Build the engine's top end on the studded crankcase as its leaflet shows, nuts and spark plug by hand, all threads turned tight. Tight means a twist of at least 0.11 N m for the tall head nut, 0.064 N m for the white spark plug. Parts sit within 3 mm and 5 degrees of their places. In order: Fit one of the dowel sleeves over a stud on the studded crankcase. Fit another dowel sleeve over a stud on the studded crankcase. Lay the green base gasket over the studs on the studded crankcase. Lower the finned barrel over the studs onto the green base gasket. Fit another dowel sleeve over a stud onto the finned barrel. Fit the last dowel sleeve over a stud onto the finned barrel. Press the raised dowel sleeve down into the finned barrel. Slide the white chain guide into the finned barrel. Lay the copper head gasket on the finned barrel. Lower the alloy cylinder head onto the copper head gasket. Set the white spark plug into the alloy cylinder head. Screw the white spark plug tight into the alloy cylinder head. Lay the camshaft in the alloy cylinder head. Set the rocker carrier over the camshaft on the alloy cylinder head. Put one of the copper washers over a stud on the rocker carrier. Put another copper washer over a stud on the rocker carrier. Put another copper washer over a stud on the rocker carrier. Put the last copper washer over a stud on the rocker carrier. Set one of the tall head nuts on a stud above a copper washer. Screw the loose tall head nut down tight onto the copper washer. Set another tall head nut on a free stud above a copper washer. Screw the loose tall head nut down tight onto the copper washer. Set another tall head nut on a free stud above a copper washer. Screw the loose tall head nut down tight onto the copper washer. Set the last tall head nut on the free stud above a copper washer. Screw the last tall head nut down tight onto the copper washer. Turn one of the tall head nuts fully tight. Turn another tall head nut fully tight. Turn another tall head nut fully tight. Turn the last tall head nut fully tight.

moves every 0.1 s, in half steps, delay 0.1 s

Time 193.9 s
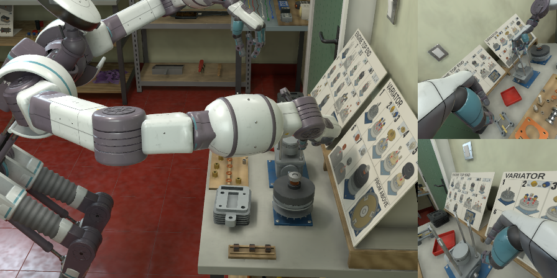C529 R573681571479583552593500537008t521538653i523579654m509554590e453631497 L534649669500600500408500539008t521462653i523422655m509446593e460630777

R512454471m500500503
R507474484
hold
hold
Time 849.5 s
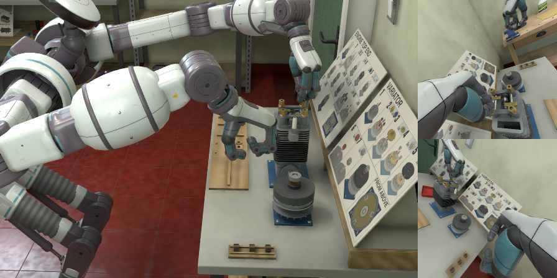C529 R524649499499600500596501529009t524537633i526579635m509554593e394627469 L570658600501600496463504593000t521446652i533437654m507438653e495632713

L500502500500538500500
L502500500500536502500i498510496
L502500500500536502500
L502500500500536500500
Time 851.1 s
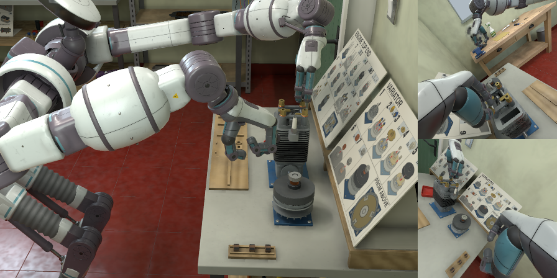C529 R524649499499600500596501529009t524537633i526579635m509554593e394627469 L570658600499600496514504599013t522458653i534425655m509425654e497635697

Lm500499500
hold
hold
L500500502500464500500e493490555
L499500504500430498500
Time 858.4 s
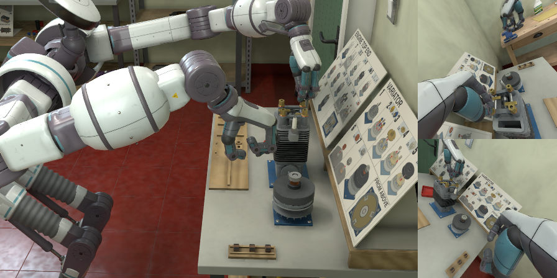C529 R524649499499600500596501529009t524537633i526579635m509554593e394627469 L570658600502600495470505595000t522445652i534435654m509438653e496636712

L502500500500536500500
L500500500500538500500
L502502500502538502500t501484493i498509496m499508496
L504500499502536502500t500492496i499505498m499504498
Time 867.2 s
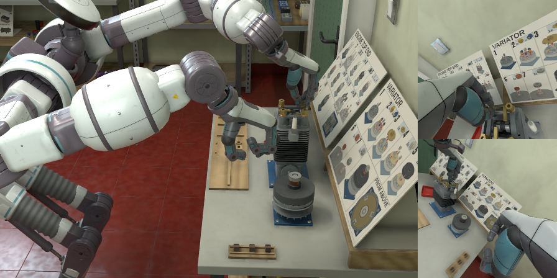C529 R524649498499600500596501529009t524537633i526579635m509554593e394627469 L569660599505600502408505462002t523453652i534431656m508430653e492610693

hold
L500500500500510500500
L500500502500520500500
L500500502500518500500t499481493
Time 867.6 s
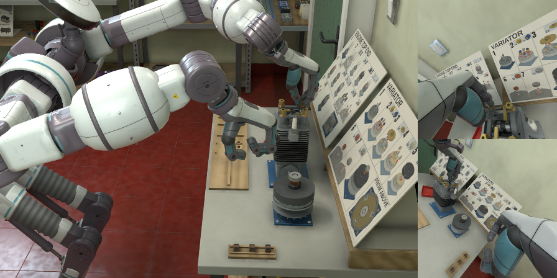C529 R524649498499600500596501529009t524537633i526579635m509554593e394627469 L569661599505600502406505466001t523453652i535432655m508430653e492611693

hold
hold
L502500500500512500500t497480492
L500500500500522500500
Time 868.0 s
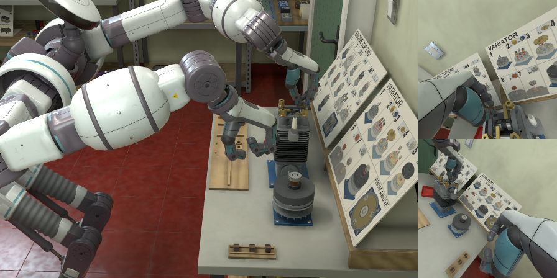C529 R524649498499600500596501529009t524537633i526579635m509554593e394627469 L569661599505600502404506472001t524453652i535432655m508431653e492611696

L500500502500518500500
hold
L502500500
hold
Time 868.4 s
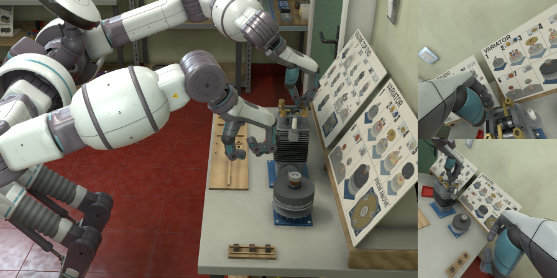C529 R524649499499600500596501529009t524537633i526579635m509554593e394627469 L569660599506600501402506481001t524453652i535431655m508432653e492612700

Lt496485495i497511496m501503499
Lt499495499i499504499m500501500
Lt500501500i500499500m500499500
hold
Lt499500499
Lt499500500i500499500m500498500
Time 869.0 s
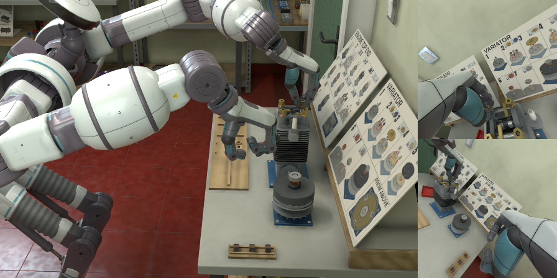C529 R524649499499600500596501529009t524537633i526579635m509554593e394627469 L569660599506600501402506481005t525456653i535429656m508431653e492612700

Lt499502499i500497499m500496500
Lt498506500i500493499m500492501
Lt497507500i499492499m501491501
Lt497505501i499496500
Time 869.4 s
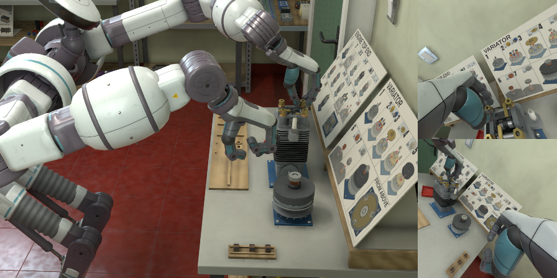C529 R524649499499600500596501529009t524537633i526579635m509554593e394627469 L569660599506600501402506482014t524459653i535425655m508425653e492612700

Lt498501500m501499500
Lt499499500m501502500
hold
hold
L495480497500498502500
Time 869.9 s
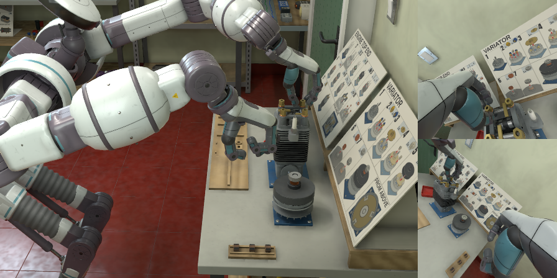C529 R524649499499600500596501529009t524537633i526579635m509554593e394627469 L569660599506600501402506482019t522462653i534422655m509423654e492612700

L488462490500492502500e492474481
L472468473498480500500e492470461
L454488456498470500500
L447500450500466500500
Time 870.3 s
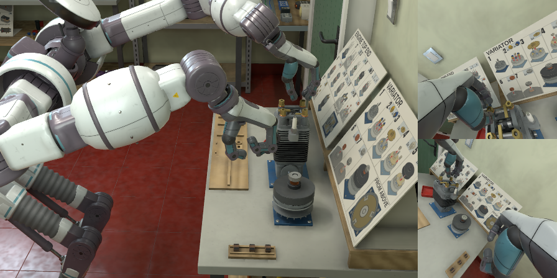C529 R524648499499600500596501529009t524537633i526579635m509554593e394626469 L566655597505600501403505475019t522462653i534422655m509423654e491608696

L449502449502466500500
L457502458500470500500
L465500466500476502500
L480500484500486502500
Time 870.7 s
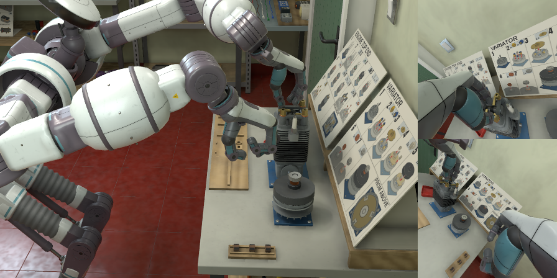C529 R524649498499600500596501529009t524537633i526579635m509554593e394626469 L555655586504600501412504452019t522462653i534422655m509423654e490607682

L493500493
hold
hold
L500514502
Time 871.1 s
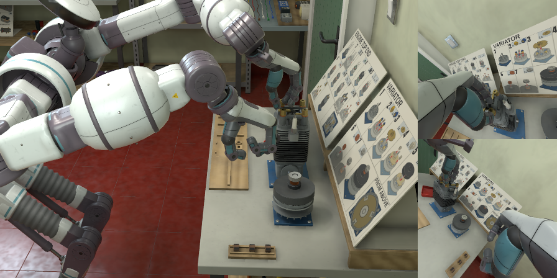C529 R524649499499600500596501529009t524537633i526579635m509554593e394626469 L553655584504600501415504447019t522462653i534422655m509423654e490607678

L500526500502500500500e502508502
L502528500e502506498
L502520500
hold
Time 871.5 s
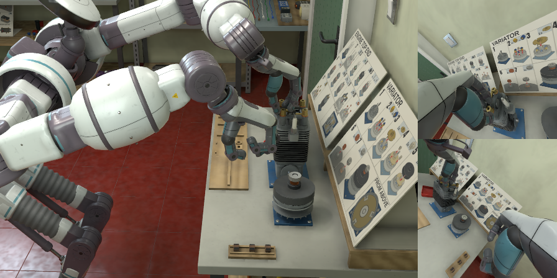C529 R524649499499600500596501529009t524537633i526579635m509554593e394626469 L553659584504600502415504447019t522462653i534422655m509423654e490608678

hold
L500500500
hold
hold
hold
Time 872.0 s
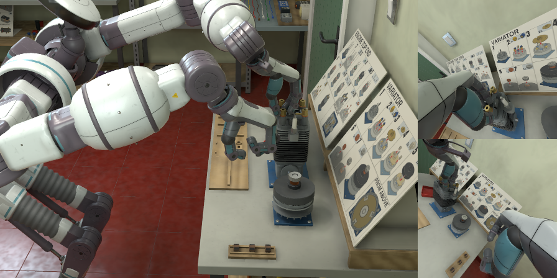C529 R524649499499600500596501529009t524537633i526579635m509554593e394627469 L553661584504600502415504447019t522462653i534422655m509423654e490609678

Lt500498500i500504500m500503500
Lt500496500i500505500m500504500
Li500505500m500504500
Lt500497500i500506500m500504500
Lt500497500i500505500m500504500
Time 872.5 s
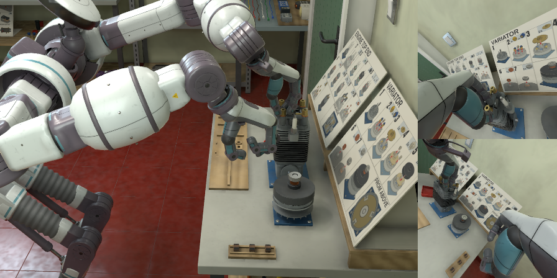C529 R524649499499600500596501529009t524537633i526579635m509554593e394627469 L553661584504600502415504447011t522458653i534427655m509427654e490609678

Lt500497500i499501499m500499500
Lt500497499i499503499m499501499
Lt501488496i498506497m499506497
Lt502482493i498511496m499510496
Lt501486495i498508497m500507497
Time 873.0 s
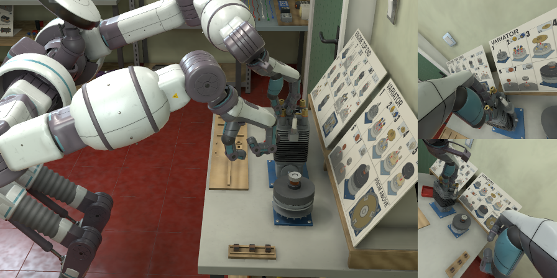C529 R524649499499600500596501529009t524537633i526579635m509554593e394627469 L553661584504600502415504447007t522456653i534430655m509428654e490609678

hold
Lt501488496
Li499506498
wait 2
L500498502500516500500
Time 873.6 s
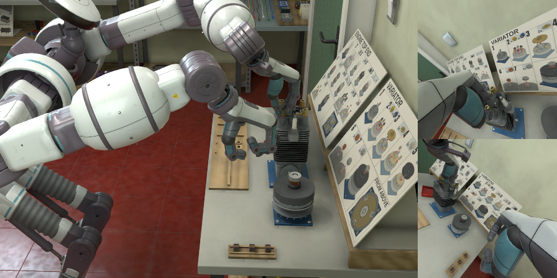C529 R524649499499600500596501529009t524537633i526579635m509554593e394627469 L553661584504600502415504447004t522455652i534432654m509430653e490609678

L500498502500532500500
L500500502500538500500
L500500502500538500500t499485495i498507498m499507497e502500549
L500500502500538500500t499482494i498508497
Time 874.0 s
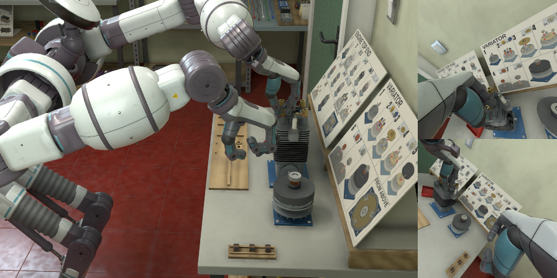C529 R524649499499600500596501529009t524537633i526579635m509554593e394627469 L553661584504600502405505471003t523455652i534432654m509431653e491609686

L500500502498538500500t499480493i498509497m499508497
L501500504498538500500t501480493i498510496
L501500504498536500500m500509496e501508547
L503500504500528500500i498510496
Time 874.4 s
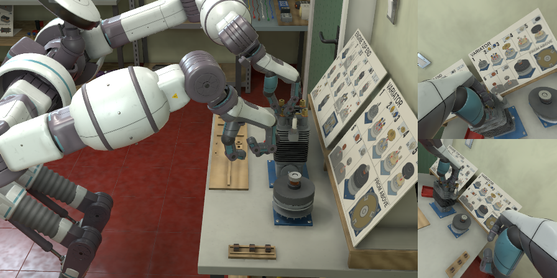C529 R524649499499600500596501529009t524537633i526579635m509554593e394626469 L553661584505600500400505498002t524454652i534432654m508431653e492611696

L502500502500518500500
L502500502498514500500
L502500502498512500500
L502500502500512502500
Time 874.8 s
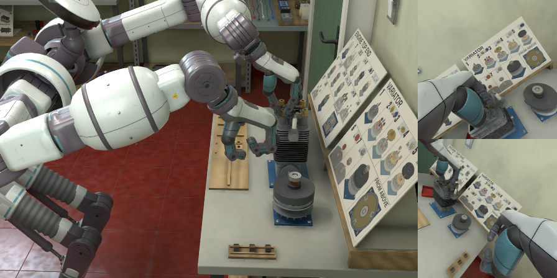C529 R524649499499600500596501529009t524537633i526579635m509554593e394626469 L553661585505600499401505510002t524454652i534432654m508432653e492612700

L502500502500514502500
L502500502500524500500
L501500504500532500500e501516535
L503500504498536500500
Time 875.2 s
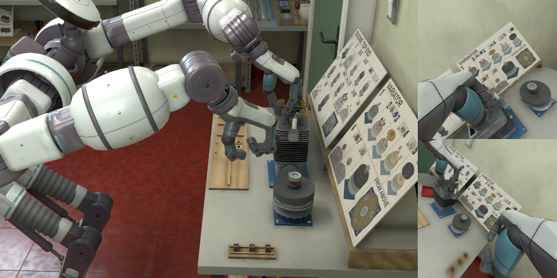C529 R524649498499600500596501529009t524537633i526579635m509554593e394626469 L553661585505600499403505523002t524454652i534432654m508432653e492614702

L503500504498538500500e501518535
L503500504500540500500
L502500502500538502500
L502500502498538502500t498481493i497511496
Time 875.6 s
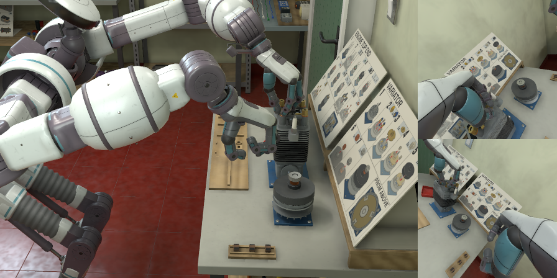C529 R524649499499600500596500529009t524537633i526579635m509554593e394626469 L553661585504600498415505552001t525453652i534432654m508432653e493619710

L502500502498538500500
L502500502500538500500e503522514
L502500502500538502500
L502500502500540502500
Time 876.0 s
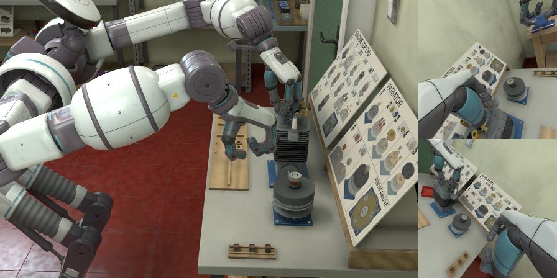C529 R524648499499600500596501529009t524537633i526579635m509554593e394626469 L553660585504600497430505571002t525453652i534431654m508432653e493623713

L502500502498540502500
L502500502498538500500
L502500502500538500500
L502500502500538502500t496481493m500506497e507522484
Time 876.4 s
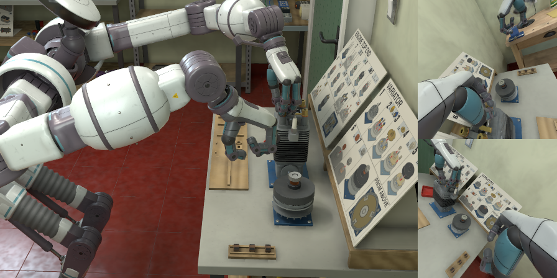C529 R524649499499600500596501529009t524537633i526579635m509554593e394626469 L553661586503600496453505588001t526453652i534431655m508433653e495630713

L502500502500538502500
L502500500500540500500
L502500500500540500500
L502500500500538502500
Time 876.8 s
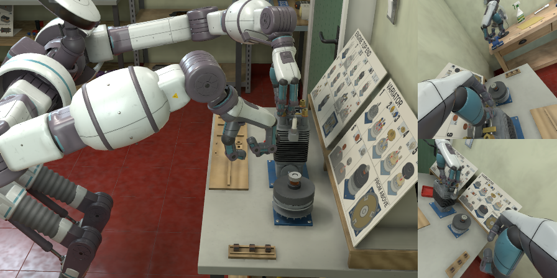C529 R524649499499600500596501529009t524537633i526579635m509554593e394626469 L553661586501600495480505598001t526453652i534431655m508433653e496635709

L502500500500538502500t494482493i497513495
L502500500500540500500e505508462
L502498500500538500500
L500500500500494500500
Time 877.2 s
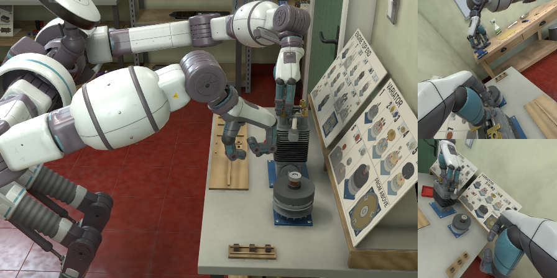C529 R524649499499600500596501529009t524537633i526579635m509554593e394626469 L554661586500600495508505600001t527452652i534430655m508433653e497639703

hold
L498500502500490500500
hold
L500500498t493483493i497514495
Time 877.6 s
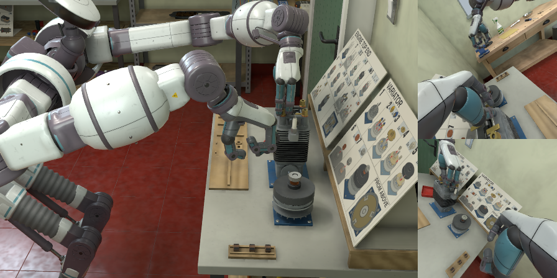C529 R524648499499600500596501529009t524537633i526579635m509554593e393626469 L554661586500600495501505600001t526452652i534430655m508433653e497639703

L500500500500502500500
L500500500500512500500
L500500500500522500500
L500500498500516500500
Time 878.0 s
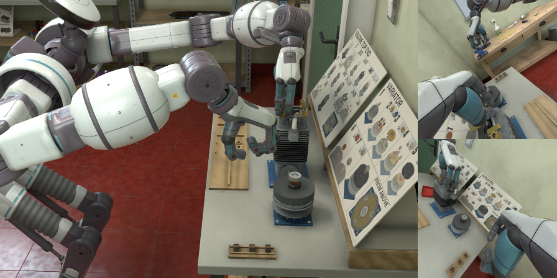C529 R524649499499600500596501529009t524537633i526579635m509554593e394626469 L554661586499600495506505600000t526452652i535430655m508433653e497639702

hold
L500500500500502500500i496514494m500504498
hold
hold
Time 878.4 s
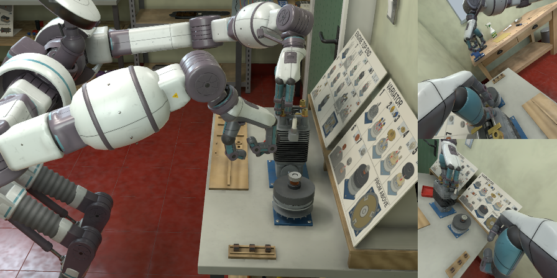C529 R524649499499600500596501529009t524537633i526579635m509554593e394626469 L554661586499600494511506599000t526452652i535431655m508434652e498640700

Lt494487495i497510496m500503499
Lt498496499i499504499m500501500
Lt500501500i501500500m500499500
Li500499500
Lt499501500m500499500
Lm500498500
Lt499502499i500498499m500496500
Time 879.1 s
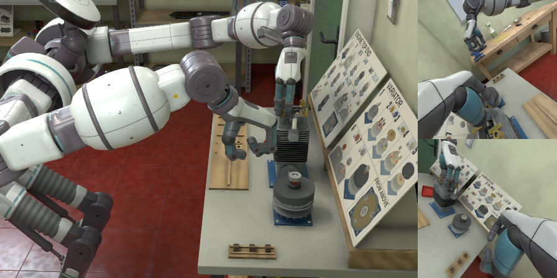C529 R524649499499600500596501529009t524537633i526579635m509554593e394626469 L554661586499600494511506599004t527455653i535428655m508433652e498640700

Lt497506500i500493499m501491501
Lt496508500i499493499m501489502
Lt496505501i498496500m502490502
Li499500500m501496501
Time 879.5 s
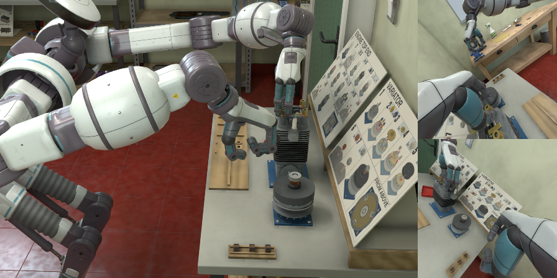C529 R524649499499600500596501529009t524537633i526579635m509554593e394626469 L554661586499600494512506599019t524461653i535422654m509423654e498640700

Lt499499500m500501500
Lt499499500
hold
hold
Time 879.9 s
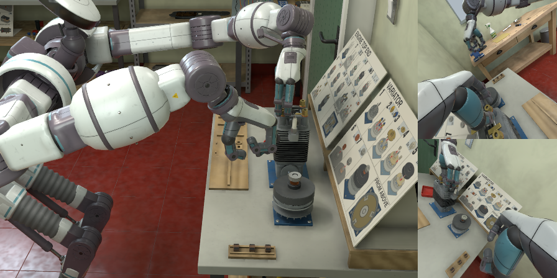C529 R524649499499600500596501529009t524537633i526579635m509554593e394626469 L554661586499600494512506599019t521461653i534422654m509423654e498640700

L500480502500498500500
L499462506500494500500
L499468506500482500500
L500486508500470500500
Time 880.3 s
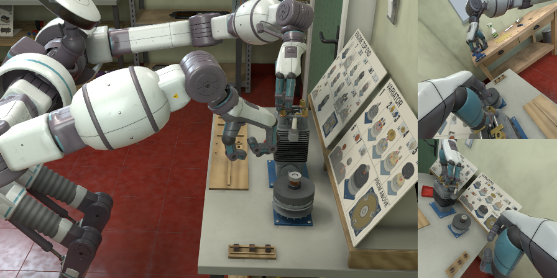C529 R524649498499600500596501529009t524537633i526579635m509554593e394626469 L554656586499600495505506600019t521461653i534422654m509423654e497637701

L500496510500466500500e491482547
L498498511500464500500
L498500511500464500500
L498500511500464498500
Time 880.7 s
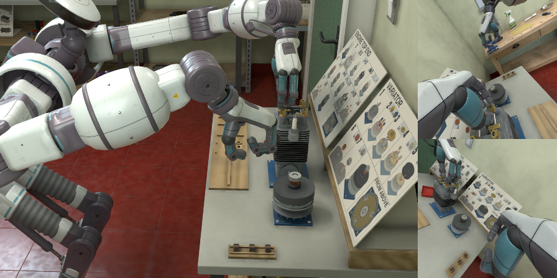C529 R524649499499600500596501529009t524537633i526579635m509554593e394626469 L554655589500600495482505598019t521461653i534422654m509423654e496634708

L500500510500464498500
L500498510500464500500
L500500510500466500500e488472529
L498500511500466500500
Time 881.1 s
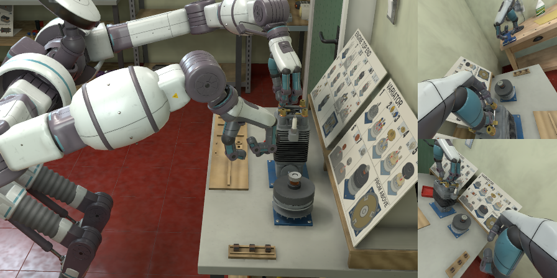C529 R524649499499600500596501529009t524537633i526579635m509554593e394626469 L554655591502600495456505590019t521461653i534422654m509423654e494630715

L498500513500464500500
L500500512500464498500
L500498510500464498500
L500500510500464500500
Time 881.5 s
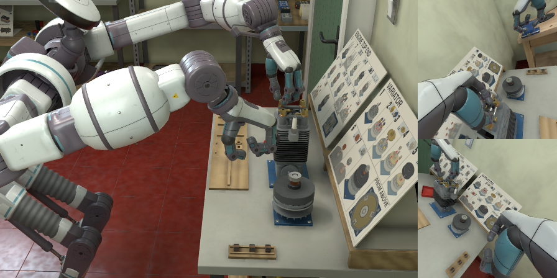C529 R524649499499600500596501529009t524537633i526579635m509554593e394626469 L554655593503600496434505575019t521461653i534422654m509423654e492624719

L500500510500466500500e492470502
L500500512502466500500
L498498511502464500500
L498500511500464500500
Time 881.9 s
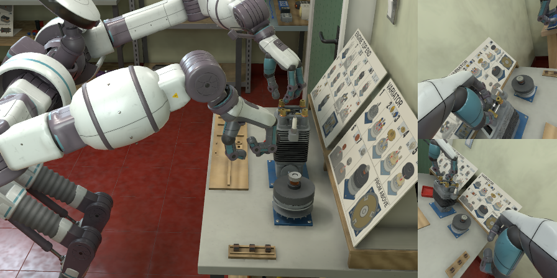C529 R524649499499600500596501529009t524537633i526579635m509554593e393626469 L553655596503600497415504552019t521461653i534422654m509423654e490617719

L500498510500464498500
L500500510502464498500e494474489
L498500511502464500500e494472483
L498498509502466500500e496476480
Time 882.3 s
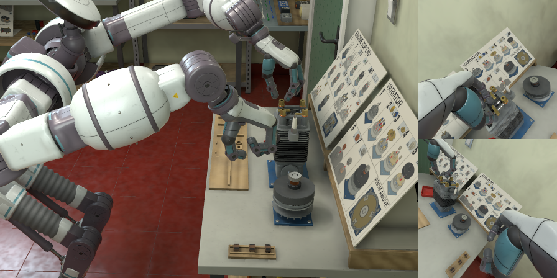C529 R524649499499600500596501529009t524537633i526579635m509554593e394626469 L554655598504600497405505531019t521461653i534422654m509423654e490614718

L500498508502466500500e498480478
L500500510500468500500e498480478
L499502506500480500500e499486484
L498500502502492500500
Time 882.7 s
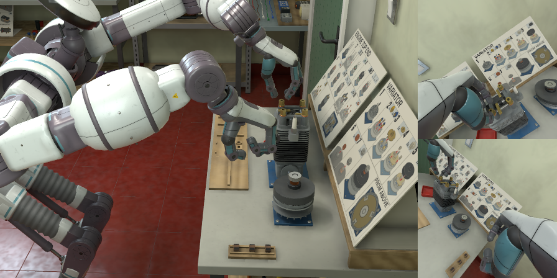C529 R524649498499600500596501529009t524537633i526579635m509554593e394627469 L553655600505600498400505507019t521461653i534422654m509423654e489609714

hold
L500500500
L500502500
L502512498
L502524498
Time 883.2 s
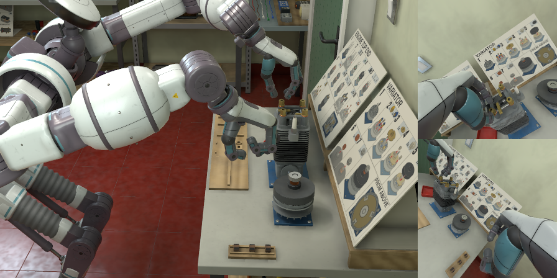C529 R524649499499600500596501529009t524537633i526579635m509554593e394626469 L553655600505600499400505505019t521461653i534422654m509423654e489608713

L502528498
L502522500
L500512500
hold
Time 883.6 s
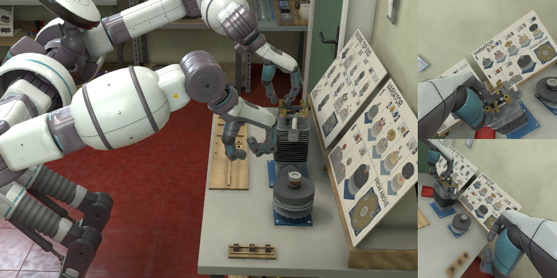C529 R524649499499600500596501529009t524537633i526579635m509554593e394626469 L554660600505600499400505506019t521461653i534422654m509423654e490611713

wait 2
Lt500499500i500501500m500501500
Lt500496500i500504500m500504500
Lt500496500
Lt500496500i500504500m500504500
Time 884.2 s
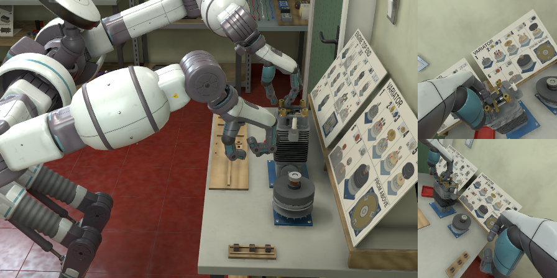C529 R524649499499600500596501529009t524537633i526579635m509554593e394626469 L553660600505600499400505506014t521459653i534425654m509425654e490611713

Lt500496500i500504500m500504500
Lt500496500i500504500m500499500
Lt500501500i500504500
Li500505500
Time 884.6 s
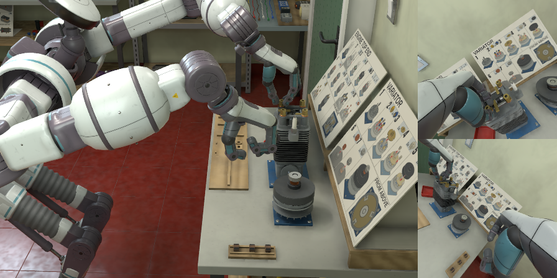C529 R524649499499600500596501529009t524537633i526579635m509554593e394626469 L553660600505600499400505506008t522456653i534429654m509427655e490611713

Li499503500
Lt501491498i499502499m500504499
L500502500t501484495i498505497m500507497
Lt501488497i499504498m500505498
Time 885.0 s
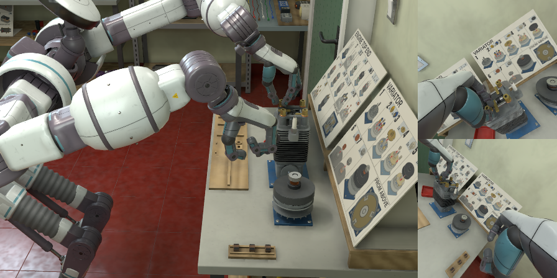C529 R524649499499600500596501529009t524537633i526579635m509554593e394626469 L553660600505600499400505506006t522455653i534432654m509426654e490611713

Lt501488496m500505498
Lt501487496i499506498m499506498
Lt501485495
Lt502483494i498507497m499507497
Lt502481494i498508497m500507497
L502500500500504500500t502479492i498509496m500508496
L502500502500518500500
